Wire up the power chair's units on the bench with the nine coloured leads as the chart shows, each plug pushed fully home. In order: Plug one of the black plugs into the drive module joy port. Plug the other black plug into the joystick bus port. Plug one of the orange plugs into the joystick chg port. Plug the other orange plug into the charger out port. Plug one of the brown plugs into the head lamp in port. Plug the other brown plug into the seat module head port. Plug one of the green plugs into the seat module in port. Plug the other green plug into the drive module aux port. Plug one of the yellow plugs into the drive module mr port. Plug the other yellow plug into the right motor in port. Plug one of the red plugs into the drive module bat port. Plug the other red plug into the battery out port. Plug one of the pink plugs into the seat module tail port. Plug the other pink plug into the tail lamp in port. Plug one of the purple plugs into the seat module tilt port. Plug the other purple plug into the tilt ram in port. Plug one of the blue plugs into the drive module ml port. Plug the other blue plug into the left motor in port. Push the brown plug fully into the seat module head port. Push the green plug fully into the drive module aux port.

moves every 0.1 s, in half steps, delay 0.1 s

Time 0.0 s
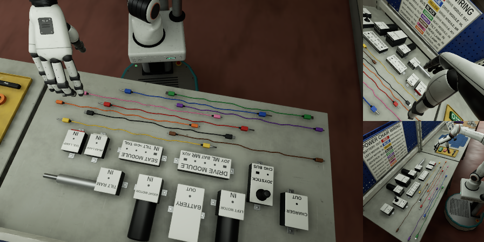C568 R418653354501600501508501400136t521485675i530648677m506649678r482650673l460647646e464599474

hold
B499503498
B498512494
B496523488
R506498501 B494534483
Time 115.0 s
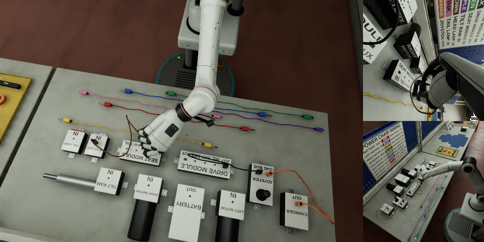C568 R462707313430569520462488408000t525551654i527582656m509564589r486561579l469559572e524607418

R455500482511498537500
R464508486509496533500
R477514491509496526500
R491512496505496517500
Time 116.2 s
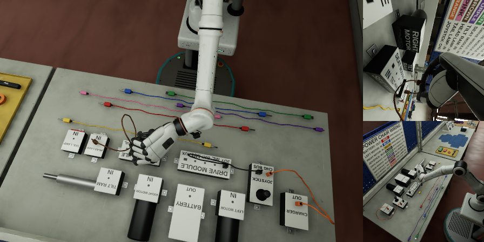C568 R452708309413542524468487406000t525551654i527582656m509564589r486561579l469559572e523617408

hold
hold
hold
hold
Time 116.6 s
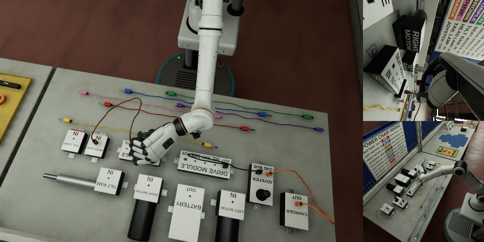C568 R452708309413542524468487406000t525551654i527582656m509564589r486561579l469559572e523617408

hold
hold
hold
hold
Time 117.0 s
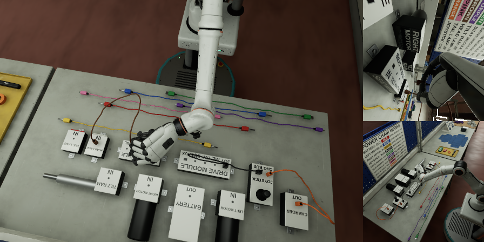C568 R452708309413542524468487406000t525551654i527582656m509564589r486561579l469559572e523617408

hold
hold
hold
hold
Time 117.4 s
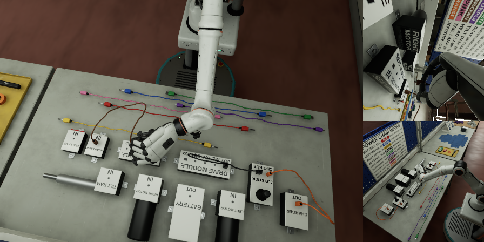C568 R452708309413542524468487406000t525551654i527582656m509564589r486561579l469559572e523617408

hold
hold
hold
hold
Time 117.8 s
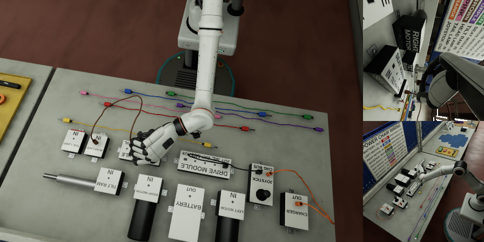C568 R452708309413542524468487406000t525551654i527582656m509564589r486561579l469559572e523617408

hold
hold
hold
hold
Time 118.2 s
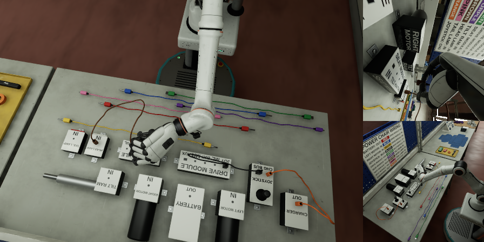C568 R452708309413542524468487406000t525551654i527582656m509564589r486561579l469559572e523617408

R500512502
R500526502500500498500
R499536504501498496500
R499536504
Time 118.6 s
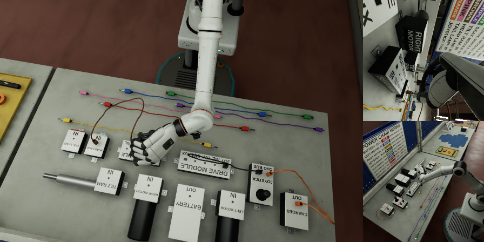C568 R452712309413543524468488406000t525551654i527582656m509564589r486561579l469559572e523618406

R499534504500500498500
R498526502500500498500
R498510502
R499502504
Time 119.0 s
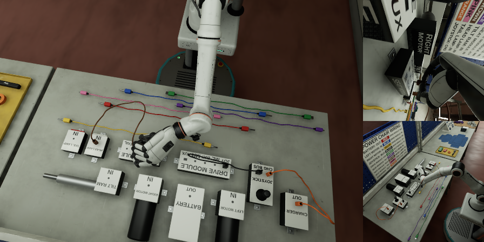C568 R452719309414544524468489406000t525551654i527582656m509564589r486561579l469559572e522621404

hold
hold
hold
hold
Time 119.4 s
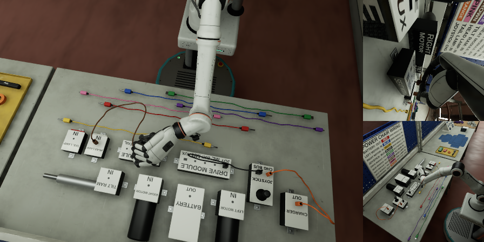C568 R452720309414544524468489406000t525551654i527582656m509564589r486561579l469559572e522621404

R500496500
hold
hold
hold
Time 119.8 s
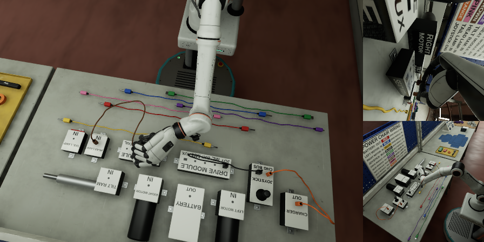C568 R452719309414544524468489406000t525551654i527582656m509564589r486561579l469559572e522621404

hold
hold
R501502504503502497500
R501506504503502495500
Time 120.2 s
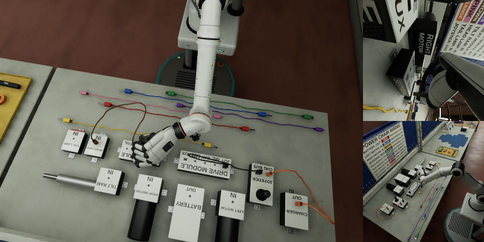C568 R452719309414545524468489406000t525551654i527582656m509564589r486561579l469559572e522621404

R500508502
R500508502
R500508502
R500508502
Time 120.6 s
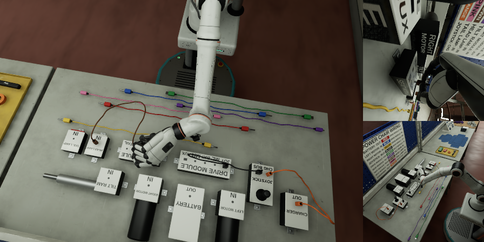C568 R452721309415546525467491406000t525551654i527582656m509564589r486561579l469559572e522622404

hold
hold
hold
hold
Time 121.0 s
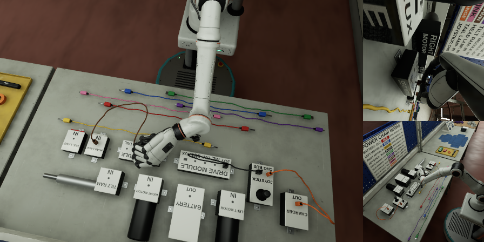C568 R452722309415546525467491406000t524552654i527582656m509564589r486561579l469559572e522622403

hold
R499506504498500500500
R499510504496500501500
R499514506494500501500
R499516506492500500500
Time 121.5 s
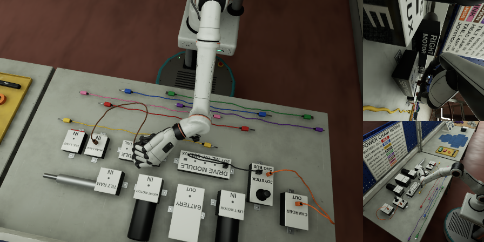C568 R452723309414546524468488406000t523552654i527582656m509564589r486561579l469559572e522623403

R499518506494502501500
R499520506498502502500
R497520505t506516493i502484491
R497518505500500500500
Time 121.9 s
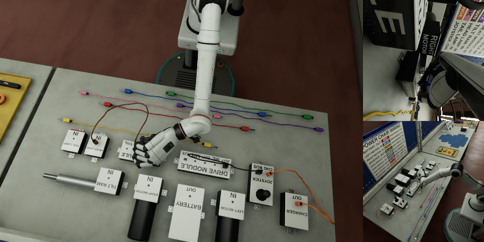C568 R453725309414546522467484407000t521552653i527582656m509564589r486561579l469559572e523624402

R496516507
hold
R495510505
hold
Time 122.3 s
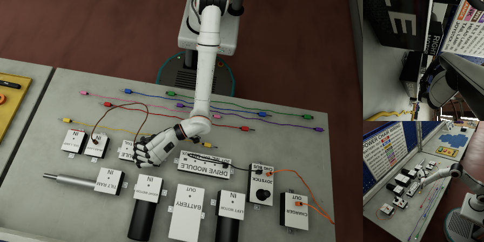C568 R453726309414546522467484407000t522552654i526582657m509564589r486561579l469559572e523625402

hold
hold
hold
hold
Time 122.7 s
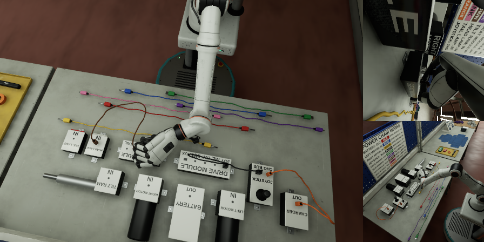C568 R452726309414546522467484407000t522552654i526582656m509564589r486561579l469559572e522625402

hold
R497510503
R497512503
R497514503t507516493
R497516505
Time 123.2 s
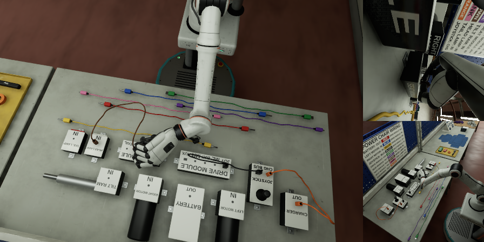C568 R452727309414546522467484407000t522552654i526582656m509564589r486561579l469559572e522625401

hold
R495510505
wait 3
R497504503t503508497i501492496
R500498502t500501500i500499500
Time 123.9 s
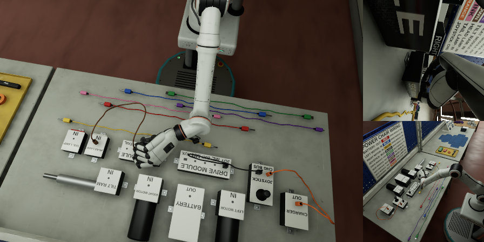C568 R452727309414546522467484407000t522552654i526582656m509564589r486561579l469559572e522625401

R500496502t500499500i500501500
Rt500498500i500502500
Rt500497500i500503500
Rt500496500i500503500
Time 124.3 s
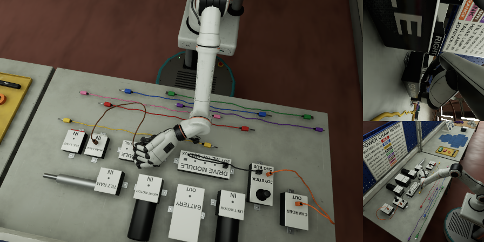C568 R453727309414546523467484407002t522550654i526584657m509564589r486561579l469559572e522625401

Rt501492500i499508500m500498506r500497504l501498504
R502494502t501492501i498508500m500499508r500496505l500498504
R508476502t502493502i499506500m500500508r500497509l501497508
R516452499t501496501m500500509r500499506l500499505
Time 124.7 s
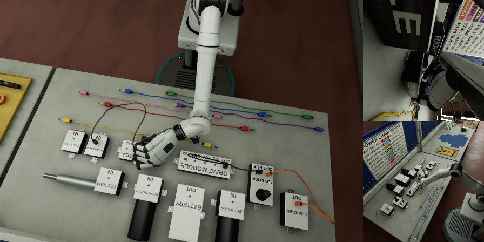C568 R453726309414546523467484407014t523542655i524592657m509563596r486558584l469557576e523624402

R526426501t501499500m500499507l501500505
R533412509m500499506r500500503l501500502
R540418531r500500503l501500502
R545444557r500500503l500500502
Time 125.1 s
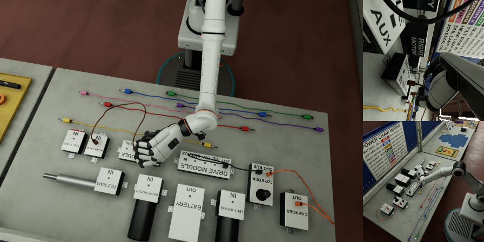C568 R459710310414546522468484407016t524540655i525593657m509562604r486557590l470556582e526613411

R545472577502502498500r500500503l500500502
R542498589502504498500
R537514594505506497500l501499501
R535520595507508495500
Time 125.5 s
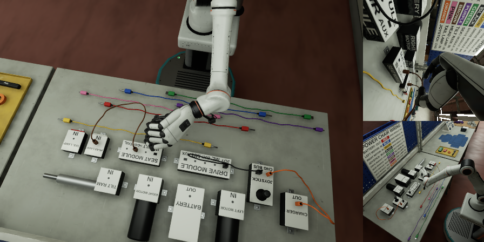C568 R469705327414547522468485407016t524540655i525593657m509562605r486557593l469556584e530603423

R533522595507510495500
R533526593507510495500
R533530595508510493500
R533532595510512492500
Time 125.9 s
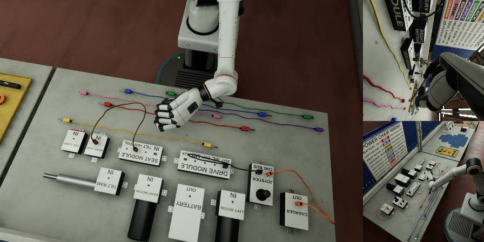C568 R477710347417549527463489408016t524540655i525593657m509562605r486557594l470555584e533599431

R531532595510512492500
R531534593510512492500
R529536586508510491500
R526538579508510491500
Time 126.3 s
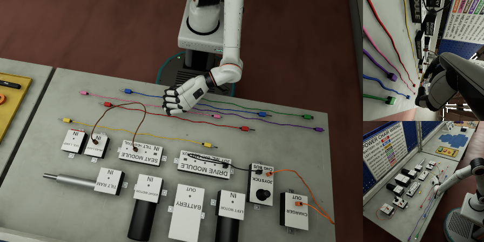C568 R485717368422552535457496410016t524540655i525593657m509562605r486557594l470555584e536596436

R518534559508510493500
R513530537505508495500
R504518519
hold
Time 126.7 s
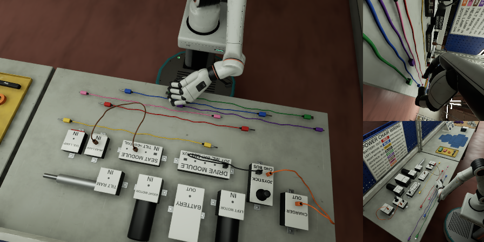C568 R489724379426553541453501412016t524540655i525593657m509562605r486557594l470555584e537596436

hold
R500500502500502498500
hold
R498500502
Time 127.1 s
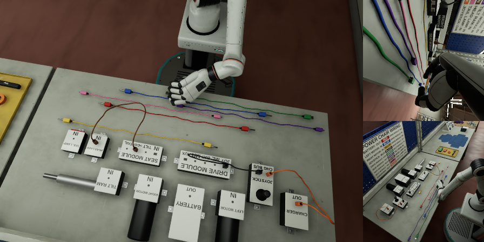C568 R489724380427554542452502413016t524540655i525593657m509562605r486557594l470555584e537596436

R493510503
R489524502
R489536504
R493540503
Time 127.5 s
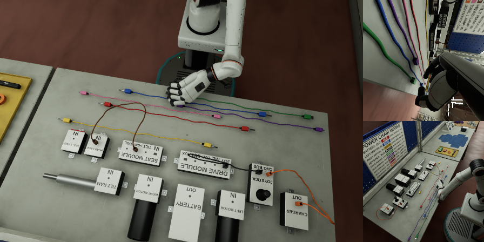C568 R488728380427554542451502413016t524540655i525593657m509562605r486557594l470555584e537598431

R495536503
R498526502
R500512502500498498500
hold
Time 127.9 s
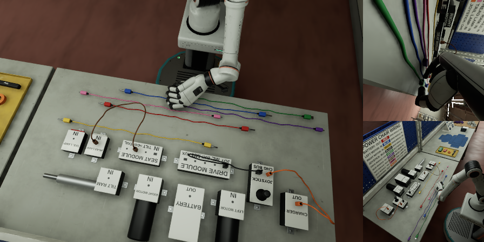C568 R487735380426553542451502413016t524540655i524593656m509562605r486557594l470555584e538601427

hold
hold
R500498500
R500496500
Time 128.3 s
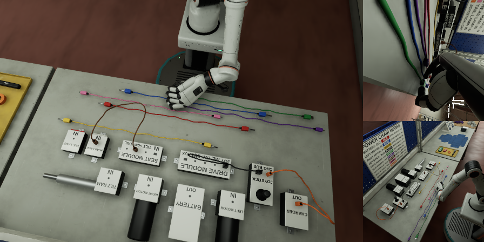C568 R487735380427554542452502412016t524540655i524593657m509562605r486557594l470555584e538601427

hold
R500498502
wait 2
Rt500505500i500495500
hold
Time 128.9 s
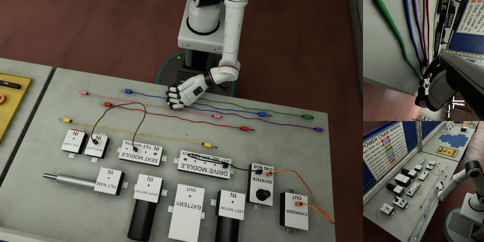C568 R487734380427554542452502412015t524541655i524593657m509562605r486557594l470555584e538601427

Ri500495500
Rt500502500i501494500
hold
Rt500502500i501494500
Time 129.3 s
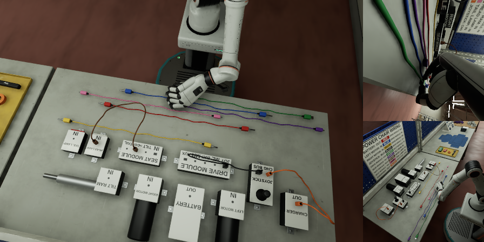C568 R487734380427554542452502412007t524546655i525587657m509562605r486557594l470555584e538601427

Rt500503499i500497499
Rt500502498i501495497
Rt501509495i502489494m500500496r500501496l500501497
Rt501514493i503483491r500500496l501500496
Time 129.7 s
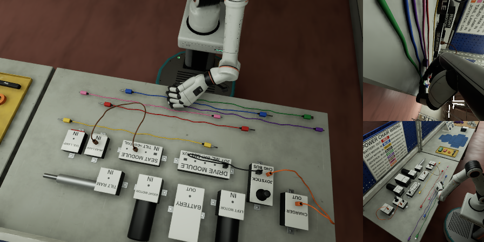C568 R487734380427554542452502412004t525548653i525584656m509562604r486557593l470556584e538601427

Rt502515494i503483492m500500495r500500496l501501496
Rm500500495r500500496l501501496
Rt501515494r500500496
Rt501516494i503483491m500500496r500501496l500501497
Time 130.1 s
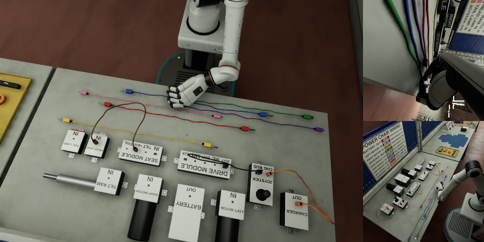C568 R487734380427554542452502412003t525548653i525583657m509562597r486557587l470557578e538601427

Rm500500496r500501496l500501497
R495488503
R489468504m500500496r499501496l500501497
R472452508
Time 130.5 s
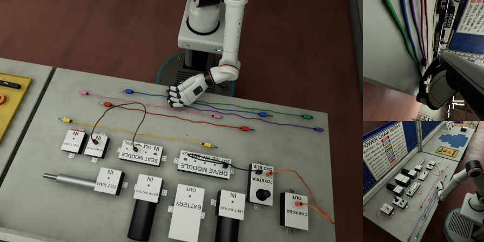C568 R486731380427554542452503412002t525549654i525583657m509562593r486558583l470558575e537599430

R444448513i504482490m500501497r499501497l500501497
R421456514498506498500
R408472517494512491500m500502498r500502498
R402482518489518483500
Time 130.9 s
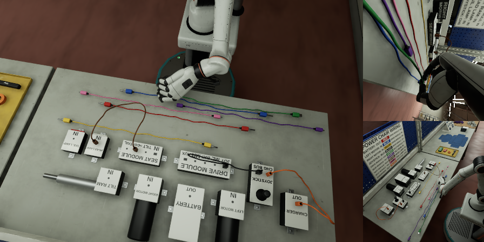C568 R471723383431557544448503415003t525549654i528583657m509563590r486559580l469559572e529593441

R402488518486522481500
R404492517482522480500
R404494518480522479500
R402494520479524481500
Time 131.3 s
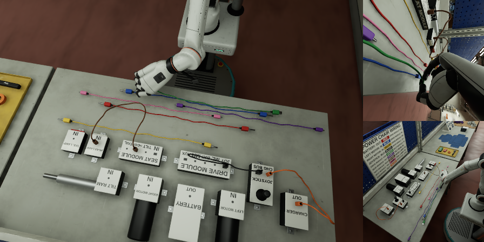C568 R451722387450573547434504425003t525549654i528583657m509564589r486560579l469559572e520591448

R402494520479524481500
R402496518477524481500
R404494518477524485500
R424484502477524485500
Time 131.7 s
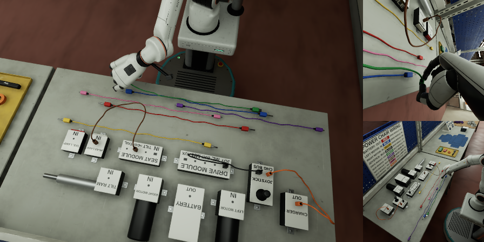C568 R430723391471586542421504439003t525549654i528583657m509564589r486560579l469559572e513591451

R463468472476522487500t502516493r499501500
R497454446474524488500
R526452434474524488500
R541454431476522489500
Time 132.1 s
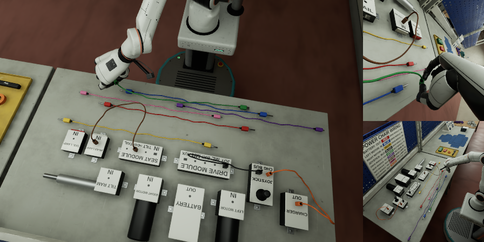C568 R429715380488595529412503454003t525549653i528583657m509564589r485561579l469559572e512591451

R545456432474524488500
R545460434474524488500
R546462430474524488500
R548464428471524490500
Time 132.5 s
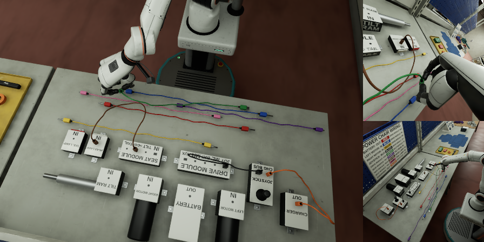C568 R439706364499599510405502470003t525549653i528583657m509564589r485561579l469559572e515591451

R548466430471522490500
R548470430473522492500t503516493
R548474426471524494500
R551480425470524496500
